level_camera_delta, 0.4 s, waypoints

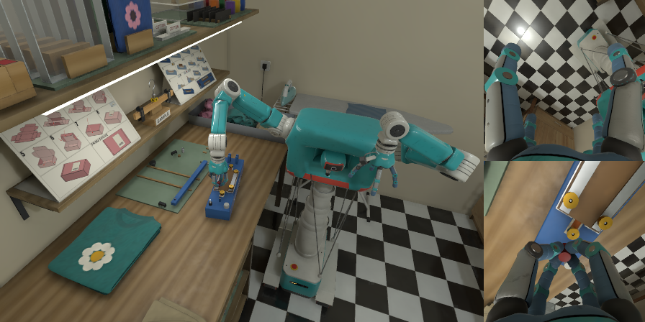R -73 812 960, 1 100 0, 91 -1 -41, 8, tips 0 -10 122, 11 0 122, 0 11 123, -11 0 123. L 480 609 762, 0 100 -1, -95 0 32, 126, tips 0 73 123, 73 0 123, 0 -73 123, -73 0 123. Base. Camera 1773, 2 58 81, 100 -4 0

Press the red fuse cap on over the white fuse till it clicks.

R500500500500500500492t500526481i467500472m500464469r535500470 L500500500501500500500 B568500501
